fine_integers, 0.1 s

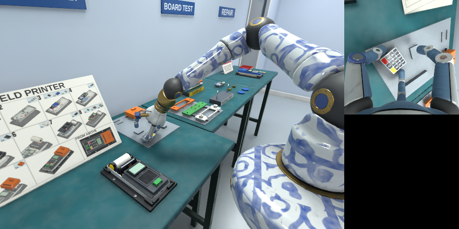R 602 -168 35, 51 -1 -86, 42 -87 26, 75, tips 0 -45 147, 39 23 147, -39 23 147. Base. Camera 243 422 469, 33 -83 -45, -92 -38 2
60218,-16779,3505,28046,7344,7595,7473,0,-4530,14687,3902,2283,14690,-3941,2293,14661,0,0,0

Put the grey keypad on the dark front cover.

60329,-16793,3489,28028,7342,7611,7507,0,-4528,14692,3962,2272,14709,-3920,2300,14661,6,7,1
